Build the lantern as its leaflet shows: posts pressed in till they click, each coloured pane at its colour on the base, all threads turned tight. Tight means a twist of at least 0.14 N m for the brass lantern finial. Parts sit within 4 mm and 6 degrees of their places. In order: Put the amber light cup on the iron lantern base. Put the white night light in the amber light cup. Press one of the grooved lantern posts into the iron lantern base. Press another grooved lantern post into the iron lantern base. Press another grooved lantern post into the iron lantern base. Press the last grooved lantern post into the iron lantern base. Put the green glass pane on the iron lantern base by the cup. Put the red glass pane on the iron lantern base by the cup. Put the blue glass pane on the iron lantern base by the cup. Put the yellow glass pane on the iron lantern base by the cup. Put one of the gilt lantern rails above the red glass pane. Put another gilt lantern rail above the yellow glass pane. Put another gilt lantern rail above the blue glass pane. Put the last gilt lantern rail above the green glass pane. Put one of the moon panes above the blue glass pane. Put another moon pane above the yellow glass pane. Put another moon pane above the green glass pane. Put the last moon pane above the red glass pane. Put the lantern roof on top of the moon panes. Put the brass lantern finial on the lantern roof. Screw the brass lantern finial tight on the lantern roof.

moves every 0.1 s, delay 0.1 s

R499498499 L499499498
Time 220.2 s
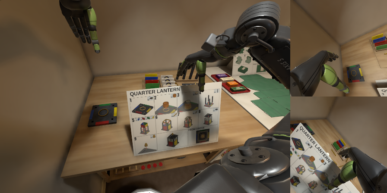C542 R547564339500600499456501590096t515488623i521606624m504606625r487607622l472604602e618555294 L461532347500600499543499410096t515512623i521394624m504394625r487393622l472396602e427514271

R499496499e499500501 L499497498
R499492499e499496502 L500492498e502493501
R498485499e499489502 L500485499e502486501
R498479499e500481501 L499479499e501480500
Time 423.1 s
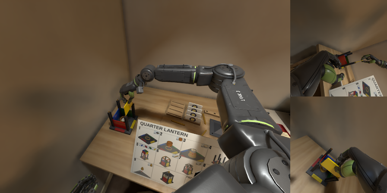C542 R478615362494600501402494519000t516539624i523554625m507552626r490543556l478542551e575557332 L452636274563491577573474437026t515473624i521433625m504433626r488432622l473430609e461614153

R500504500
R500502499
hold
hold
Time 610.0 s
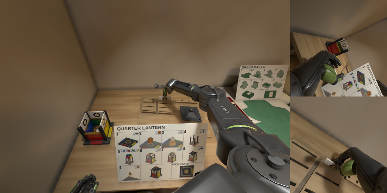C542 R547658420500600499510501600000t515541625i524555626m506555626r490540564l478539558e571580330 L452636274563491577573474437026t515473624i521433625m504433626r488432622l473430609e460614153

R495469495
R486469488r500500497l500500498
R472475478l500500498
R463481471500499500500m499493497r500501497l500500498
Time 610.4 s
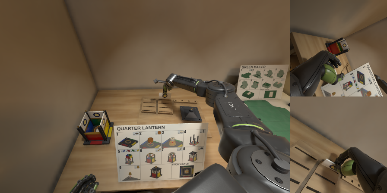C542 R545647419500600500510500600000t515541625i524554626m507555625r490540561l479540555e577573329 L452635274563491577573474437026t515473624i521433625m504433626r488432622l473430609e460614153

R460484470500498500500
R460485469l500501498e500491501
R460484469r499501499
R460485469499499500500
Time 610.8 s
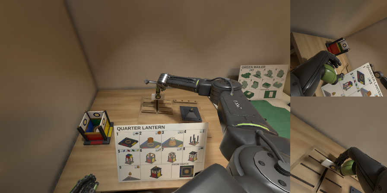C542 R527639406500600500508500600000t515541625i524554626m507555625r490541557l479540552e579570329 L452635274563491577573474437026t515473624i521433625m504433626r488432622l473430609e460614153

R460485469500498500500
R460485469500498500500r500501499l500501499
R460484469e483495506
R460484469499499500500e479493507
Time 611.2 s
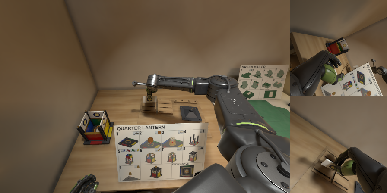C542 R510633393500600500506500600000t515541625i524554626m507555625r490542557l478541551e575568331 L452635274563491577573474437026t515473624i521433625m504433626r488432622l473430609e460614153

R460485469499498500500
R460486469
R461485470500499500500
R460485469500499500500e469496505
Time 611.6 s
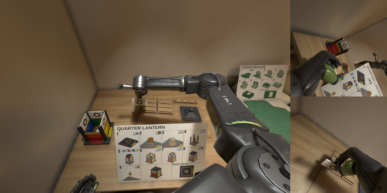C542 R495627381500600500504500600000t515541625i524554626m507555625r490542556l478542551e565567334 L452636274563491577573474437026t515473624i521433625m504433626r488432622l473430609e460614153

R460485469500498500500e468493504
R461485469e467495502
R461485469499499500500e466494501
R461485469499499500500 Le499501499
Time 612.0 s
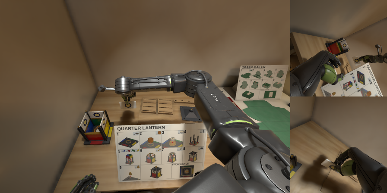C542 R475621367500600500502500600000t515541625i524554626m507555626r490542556l478542551e552565336 L452636274563491577573474437026t515473624i521433625m504433626r488432622l473430609e461614153

R461485469500499500500
R460482470500498501500
R461487469
R462485470500499500500
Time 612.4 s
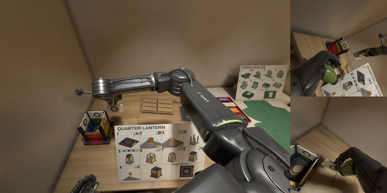C542 R457614354500600499500501600000t515541625i524554626m507555626r490542556l478542551e535562335 L452636274563491577573474437026t515473624i521433625m504433626r488432622l473430609e461614153

R462484469
R462485469500499500500
R462488470500498500500e461492482
R468496474
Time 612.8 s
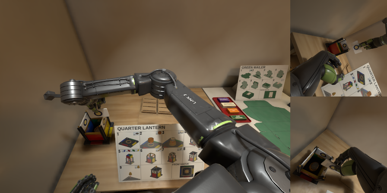C542 R442609342500600499499501600000t515541625i524554626m507555626r490542556l478542551e517560330 L452636274563491577573474437026t515473624i521433625m504433626r488432622l473430609e461614153

R477508481
R486516488500499501500
R495516496
R500511499
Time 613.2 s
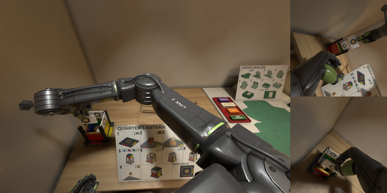C542 R429611333500600500497500600000t515541625i524554626m507555626r490542556l478542551e506561324 L452636275563491577573474437026t515473624i521433625m504433626r488432622l473430609e461614153

hold
hold
R501499499
hold
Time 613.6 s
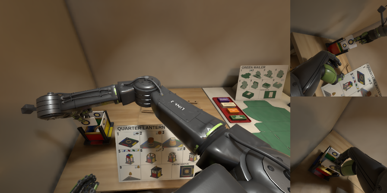C542 R428614332499600499497501600000t515541625i524554626m507555626r490542556l478542551e505563323 L452636274563491577573474437026t515473624i521433625m504433626r488432622l473430609e461614153

hold
Rt503515494i497491496r500501500
hold
hold
hold
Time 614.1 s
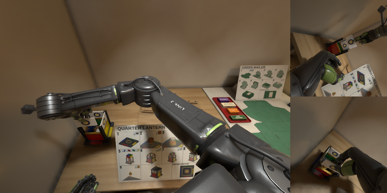C542 R428614332499600499497501600000t515541625i524554626m507555625r490543556l478542551e505563323 L452636274563491577573474437026t515473624i521433625m504433626r488432622l473430609e461614153

R502499500
R503499501
R503499501
hold
hold
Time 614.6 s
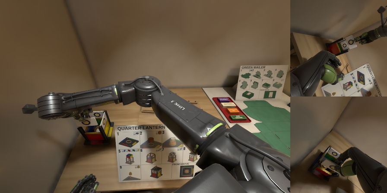C542 R429614332499600499497501600000t515540624i523554626m507555625r490543556l478542551e506563323 L452636274563491577573474437026t515473624i521433625m504433626r488432622l473430609e461614153

R502499500501502500500
R502499501502504500500
R502501501503504500500
R502503501503504500500
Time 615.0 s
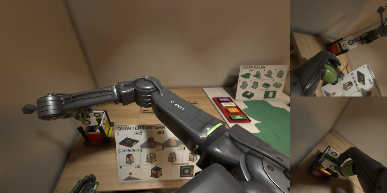C542 R429614333499600501500499600000t515540624i523554626m507555625r490543556l478542551e505563323 L452636274563491577573474437026t515473624i521433625m504433626r488432622l473430609e461614153

R502506501
R501507500
R501504500
hold
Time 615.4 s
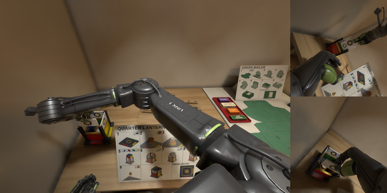C542 R429616333500600504503496600000t515540624i523554626m507555625r490543556l478542551e504565322 L452636274563491577573474437026t515473624i521433625m504433626r488432622l473430609e461614153

hold
R502499499
hold
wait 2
R500499499500500499500
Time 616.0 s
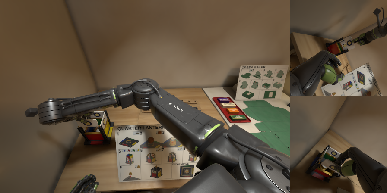C542 R429617333500600504503496600000t515540624i523554626m507555625r490543556l478542551e504565322 L452636274563491577573474437026t515473624i521433625m504433626r488432622l473430609e461614153

R500500499
R500502499
R501504500
R502505500
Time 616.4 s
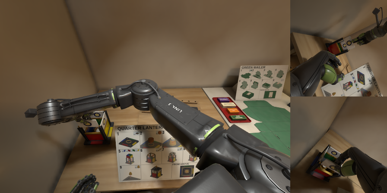C542 R429618333501600504503496600000t515540624i523554626m507555625r490543556l478542551e503565322 L452636274563491577573474437026t515473624i521433625m504433626r488432622l473430609e461614153

R502505500
hold
R501500500
hold
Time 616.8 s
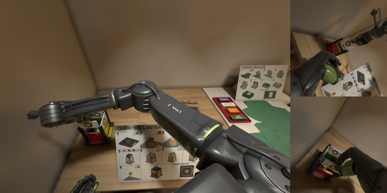C542 R429620333501600503503497600000t515540624i523554626m507555625r490543556l478542551e503567321 L452636274563491577573474437026t515473624i521433625m504433626r488432622l473430609e461614153

hold
hold
R501504499e501499500
R501511499
R502517500
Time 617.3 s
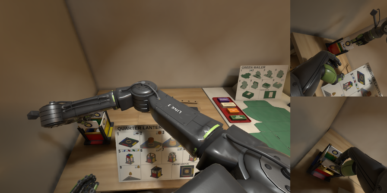C542 R429621333501600503503496600000t515540624i523554626m507555625r490543556l478542551e503567321 L452636274563491577573474437026t515473624i521433625m504433626r488432622l473430609e461614153

R502521500e501516498
R502519500t502515495m499493496e501520497
R501515500e502517497
R501511500
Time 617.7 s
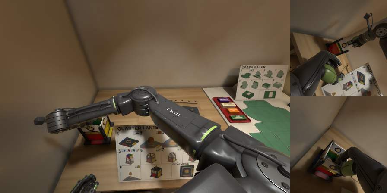C542 R429630333501600503503497600000t515540625i523554626m506555625r490543556l478542551e503573320 L452636274563491577573474437026t515473624i521433625m504433626r488432622l473430609e461614153

R501509500
hold
hold
R502500499
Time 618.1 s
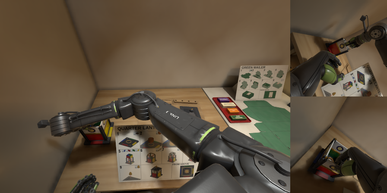C542 R429634333501600504503496600000t514540625i523554626m506555625r490543556l478542551e503576320 L452636274563491577573474437026t515473624i521433625m504433626r488432622l473430609e461614153

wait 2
Rt501507498i499496499m500496499
Rt500499500i500499500m500499500
Rt500498500i500502500m500502500
Rt500496500i500504500m500504500
R501500500t500489499i500509499m500511499r500499502l500499501
Rt500478499i500520499m500522499r500500504l501497503
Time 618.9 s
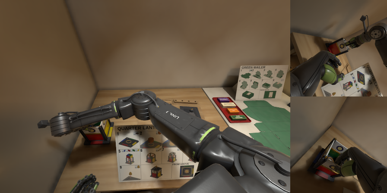C542 R429634333501600504503496600003t514538625i524555626m506557625r490543556l478542551e503576320 L452636274563491577573474437026t515473624i521433625m504433626r488432622l473430609e461614153

Rt501481500i500516500m500516500r500498506l500499504
Ri500512500r500499503l500499503
Rt500496500r500497504l500499506
Rr500498503
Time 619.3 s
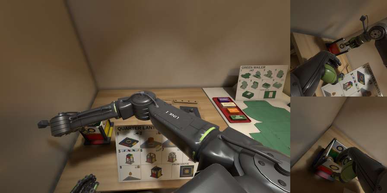C542 R429634333501600503503497600040t515519624i524573625m506576625r490542561l478540554e503576320 L452636274563491577573474437026t515473624i521433625m504433626r488432622l473430609e461614153

Rr500499503l501500504
Rr500500502
R501494500
R501486500r500500501
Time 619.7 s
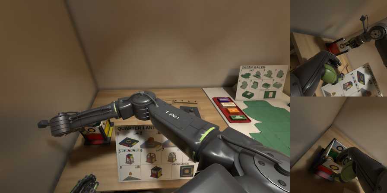C542 R429634333501600504503496600044t515517624i524576625m506576625r490540565l479539559e503576319 L452636274563491577573474437026t515473624i521433625m504433626r488432622l473430609e461614153

R502476500
R503467500
R513468504500502500500
R531480510499506500500e522489517
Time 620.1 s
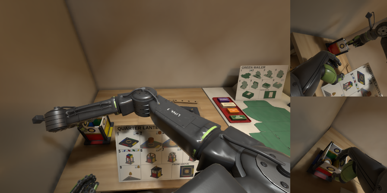C542 R429625333500600504503496600044t515517624i524576625m506576625r490540565l479539559e504572321 L452636274563491577573474437026t515473624i521433625m504433626r488432622l473430609e461614153

R545493515499509500500e533496521
R551502517500511500500e538502520
R552506516500511500500e537496518
R551507516500511500500e539487517
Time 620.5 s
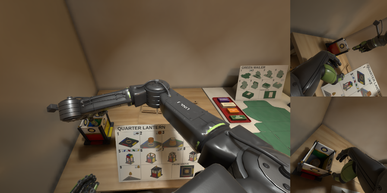C542 R446620338500600503515497599044t515517624i524576625m506576625r490540565l479539559e517570329 L452636274563491577573474437026t515473624i521433625m504433626r488432622l473430609e461614153

R551506516499511500500e539479515
R551507516499511500500e539481512
R551507516499511500500e538492508
R551506516499511500500
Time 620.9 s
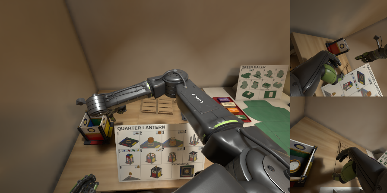C542 R465623344500600503529497596044t515517624i524576625m506576625r490540565l479539559e534563335 L452635274563491577573474437026t515473624i521433625m504433626r488432622l473430609e461614153

R551506517500511500500
R552508517500511499500
R551506516500511499500e542499499
R550506516500511500500e541499496
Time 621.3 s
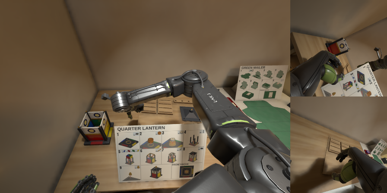C542 R490628352501600502547498588044t515517624i524576625m506576625r490540565l479539559e553565336 L452636274563491577573474437026t515473624i521433625m504433626r488432622l473430609e461614153

R549506516500511500500e540500494
R550506517500511500500e541500491
R550507516499511500500e540501489
R550505516500511500500e536498488
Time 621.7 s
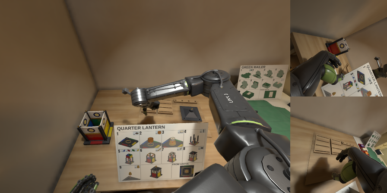C542 R510630358500600502559498581044t515517624i524576625m506576625r490540565l479539559e571564333 L452636274563491577573474437026t515473624i521433625m504433626r488432622l473430609e461613153

R551507516500511500500
R550505516500511500500
R550506516500511500500
R550507516500511500500
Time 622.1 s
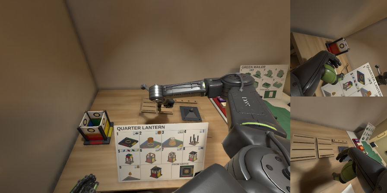C542 R535633366500600501573499568044t515517624i524576625m506576625r490540565l479539559e586564327 L452635274563491577573474437026t515473624i521433625m504433626r488432622l473430609e460614153

R549507516500511499500
R549506516500511499500
R550506516500511500500
R549505516500511500500
